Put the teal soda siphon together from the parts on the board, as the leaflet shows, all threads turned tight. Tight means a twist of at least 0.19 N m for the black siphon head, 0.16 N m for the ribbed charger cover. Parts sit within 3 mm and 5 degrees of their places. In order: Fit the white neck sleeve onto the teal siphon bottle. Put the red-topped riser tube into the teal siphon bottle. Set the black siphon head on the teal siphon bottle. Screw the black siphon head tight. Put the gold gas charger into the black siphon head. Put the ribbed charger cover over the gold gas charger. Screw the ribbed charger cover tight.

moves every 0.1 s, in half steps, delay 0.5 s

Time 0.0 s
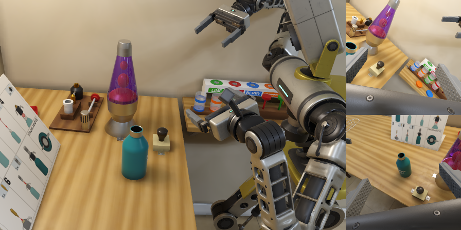C531 R540579504433550444434496575110e630559582 L536596430460517590582463543110e586653369

hold
R497508500499506492500
R491518498500518482500
R485530496497530472500e494444454
R483538496495540465500e479442449
R480542499496546463500e470442445
R480542499497548466500e466444444
R486534499497542475500e462460461
R490524500498530483500e463478482
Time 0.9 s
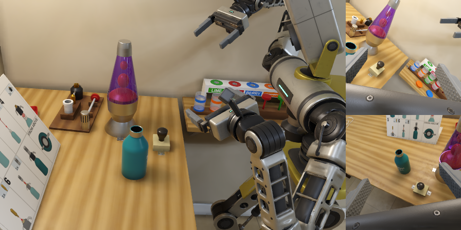C531 R538582504433555450441502581110e631555579 L536596430460517590582463543110e586653369

R494512501499518492500e473490496
R497504500e487498500
R500500500498502499500
hold
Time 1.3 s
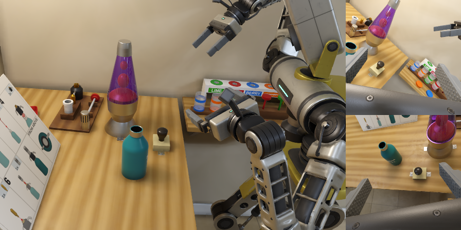C531 R534591503436571470473516595110e625542567 L536596430460517590582463543110e586653369

hold
R500496500 L500496500
R500484500e501482498 L500484500e500484500
R500468500e500464497 L500468500e502468501
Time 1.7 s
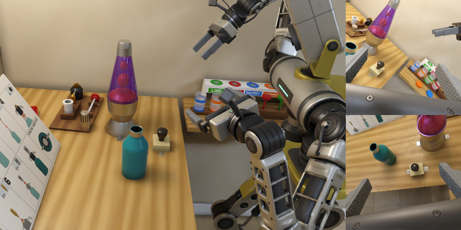C531 R533593503437575477485517597110e619539565 L536596430460517590582463543110e586653369

R500456500e500456500 L500454500e498454499
R500448500e500458503 L500446500e493448496
R500448500e500458503 L500448500e495450496
R500454500e500456500 L500456500e498456499
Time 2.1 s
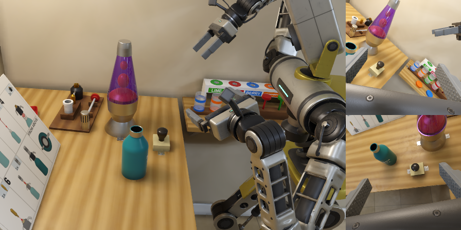C531 R533592503438575477485518597110e619539565 L536596430461517590582463543110e586652368

R500458500e500458500 L500458500e500458500
R500460500e500458500 L500460500e502460501
R500460500e500458500 L500460500e502460501
R500462500e500456497 L500464500e503462503
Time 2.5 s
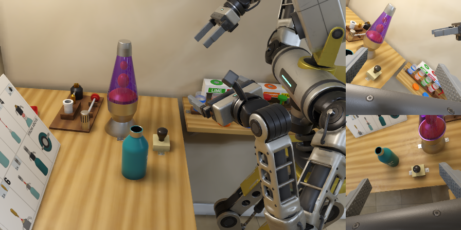C531 R533582503438575477485518597110e619531565 L536585430461517590582463543110e585643368

R500472500e498458496 L500474500e509470505
L500488500
hold
hold
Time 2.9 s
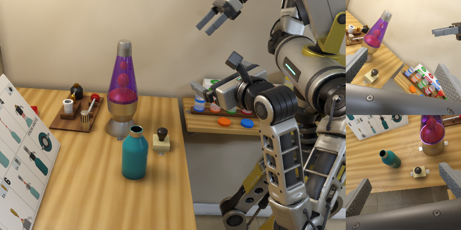C531 R533573503438575477485518597110e619522565 L536576430461517590582463543110e585634368

hold
hold
B501500499
B509500491
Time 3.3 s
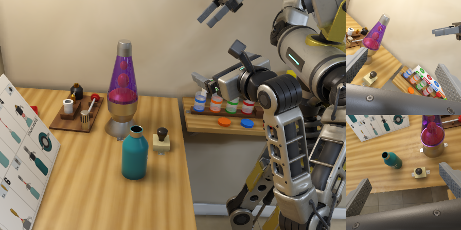C531 R533568503438575477485518597110e619514565 L536572430460517590582463543110e586628369

B523499475
B539499459
B550498447
R496502502 B555497443
L499500502 B552497445
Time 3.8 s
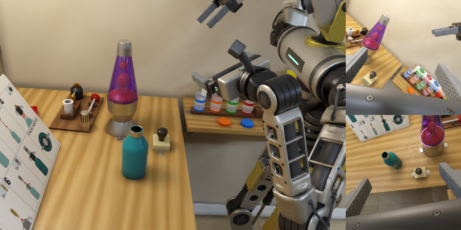C531 R533568503438575477485518597110e619515565 L536572430461517590583463543110e586628369

B543498454
B530499468
B513500486
L505498497 B501500502
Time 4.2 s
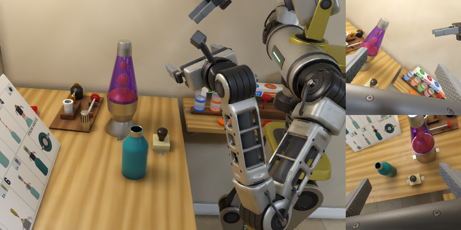C531 R523568513435575484496518598110e615515565 L517572440470517594587463534110e560628373

R505498497 B497500514
B499500523
B500500531
R496500499 L498500499 B501500540
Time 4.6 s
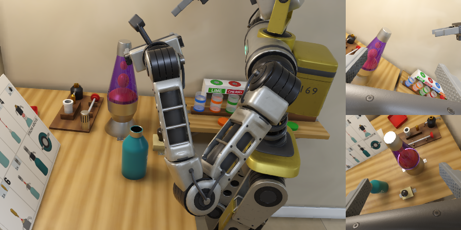C531 R510568527434575493510518598110e609515565 L494572456484517597590463521110e528628383

B501500548
B500500556
B500500562
B500500568
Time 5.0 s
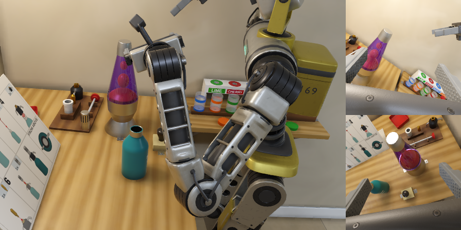C531 R509568524434575491507518598110e606515566 L496572453481517597590463524110e531628381

L501500498 B500500573
B500500577
R501500498 B500500580
B500500582
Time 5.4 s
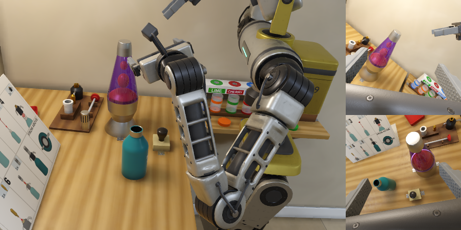C531 R502568512436575482493518598110e592515567 L499572439468517593586463536110e544628374

B500500582
B500500581
B500500580
B500500577
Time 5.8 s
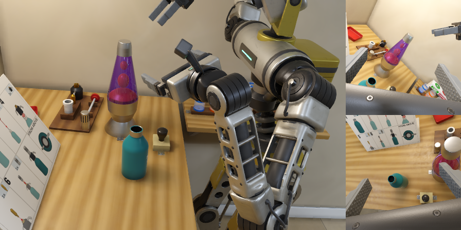C531 R495568492442575468472518594110e572515565 L509572420448517584576463554110e567628366

B500500573
B500500568
B500500562
B500500555
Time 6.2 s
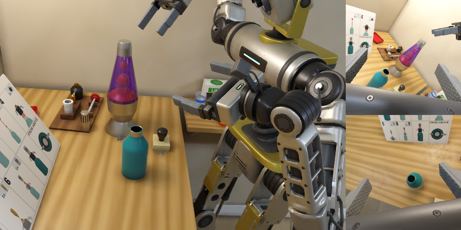C531 R494568468451575455450518585110e550514557 L524572402429517569560463571110e593628363

B500500547
B500500539
R499500502 L497500500 B500500530
B500500521
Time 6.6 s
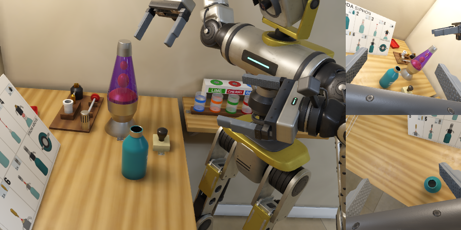C531 R497568447462575445432518571110e532514546 L541572389416517552543463582110e617628367

B500500512
R499500502 L499500502
hold
hold
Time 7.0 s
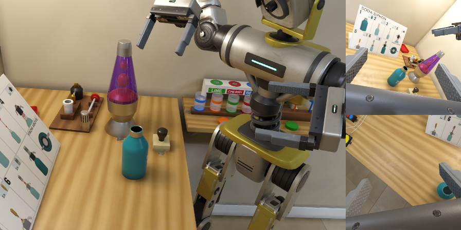C531 R502568433470575441423518561110e522514537 L554572382409516539531463588110e633628372

hold
hold
R479514514503504497500e474514510 L479512519497502500500
R453528529507510495500e444534518 L456524541
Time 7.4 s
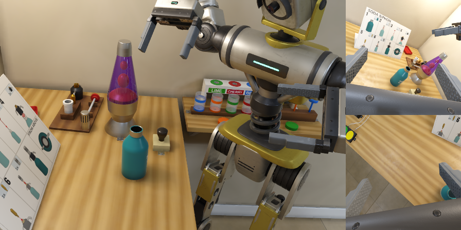C531 R503568430473575439420518557110e519515534 L557572381408517535527463589110e637628374

R426544546508514494500e420558528 L434536562494502501500
R412552554509518492500e429562533 L422544573492504501500
R406558558511520493500e455552530 L417548582490504502500
R403558558512522495500 L416550584493504502500
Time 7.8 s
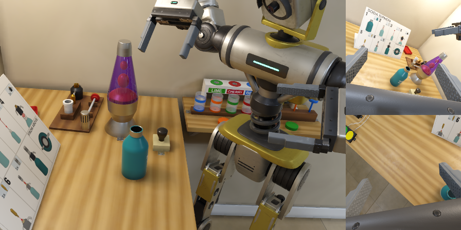C531 R503568430473575439420518557110e519515534 L557572381408517535527463589110e636628374

R402556560512522495500 L416550581493504502500
R402556560511522493500 L416550581492506501500e435528542
R402556560509522495500 L414552582492506501500
R402556562511522496500 L416554581490504502500
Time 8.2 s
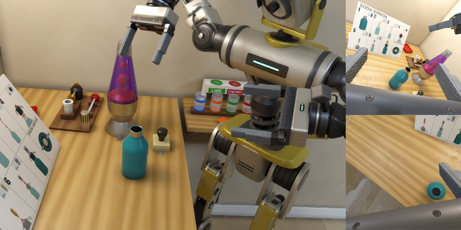C531 R487578440471580447428518567110e505525540 L542580395409518537530468590110e630632377

R402556562511522499500 L423564579490504502500
R402556562511524499500 L431576575490506502500
R404558564510524498500 L443592570490506502500
R409560567508522499500 L454602563487506503500
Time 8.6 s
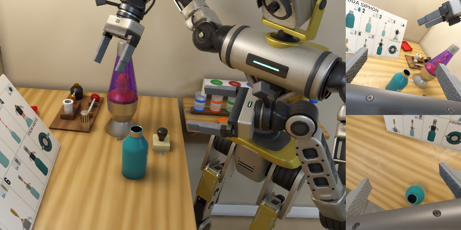C531 R466591452468585459440516579110e500534545 L524591413410519539534473590110e618638384

R419564573508520499500e485512496 L468614554487508503500
R430566580508520499460 L483620546487508503500
R442568584509518502460 L499626533487508503500
R452572590506516502460 L510626526489508504500
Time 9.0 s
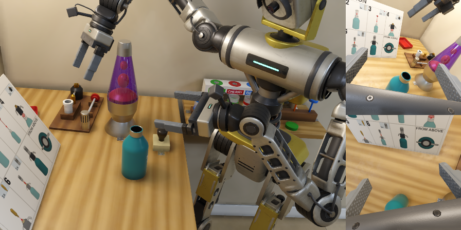C531 R446603465465589471455511588110e496538545 L508605430411519541538481591110e609643396

R467574594504512501479 L516622521489508504500
R478576596504510501500 L516612518489508504500
R491574596503508503500 L513586513493506502500
R501574597503508503500 L508558506496502502500
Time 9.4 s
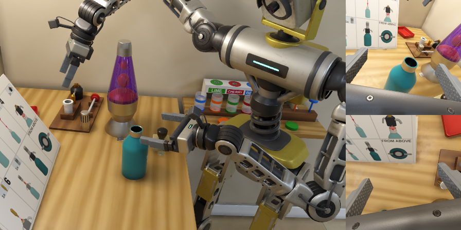C531 R431616479463591481467506594106e492542544 L502626440413521544542489590110e613647403

R505570595504506501500 L505530504
R507566586503504500500
R505550566
R505534545502504501500
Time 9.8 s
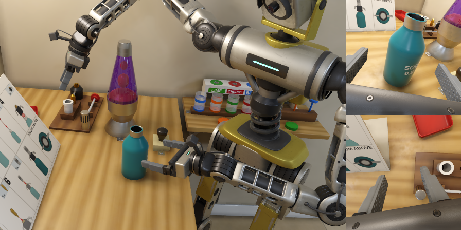C531 R423634502461591488476502597054e492546546 L505654445415522548548498587110e621647401

R502516523
hold
hold
R500500500
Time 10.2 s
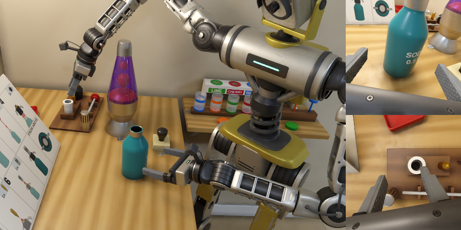C531 R424649521460591491480501598054e492548548 L506660446415522548549500587110e622646398

R498504499 L499504502
R493520499 L491518508498502499500
R484538500498500499500 L480532515498504499500
R480546499 L463530524
R483542499 L449520531
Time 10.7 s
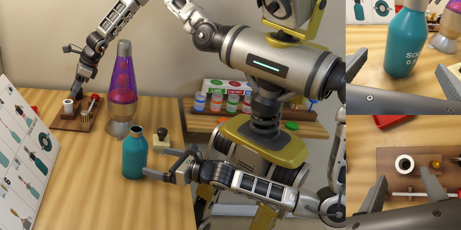C531 R424652525459591492482500598054e492549548 L506660446415522548549500587110e622646399

R487532500 L444516534
R490524500 L446516531e436490515
R494512498 L454514527
L462510521
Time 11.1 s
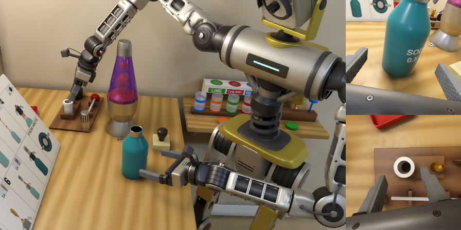C531 R422658525460591492481501598054e490553548 L503664448416523549550500586110e618645398

R500500500 L472506516
L480506512
L489504507
hold
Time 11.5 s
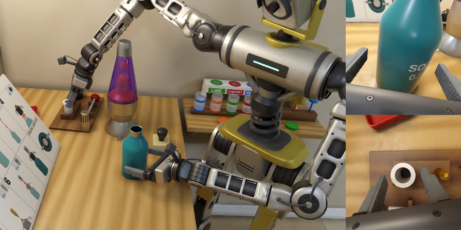C531 R419664525460591492481501598054e487560548 L491668455416523549550500586110e605644401

hold
hold
R500500500501500498476 L500502500500500500460
hold
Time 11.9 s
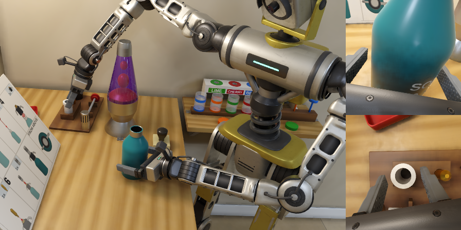C531 R419664525460591492481500598054e486561548 L485669458416523549550500586110e597642403

R498498499500500500500
hold
R500500500500500500492
hold
hold
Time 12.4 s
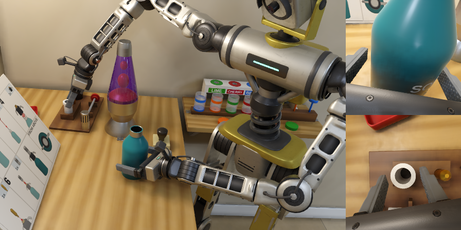C531 R419664525460591492481500598037e486561548 L485669458416523549550500586109e596641403

R500480500
R500460500
R500442500
R503434497500498500500
R509414486501492498500
R521404465504482495500
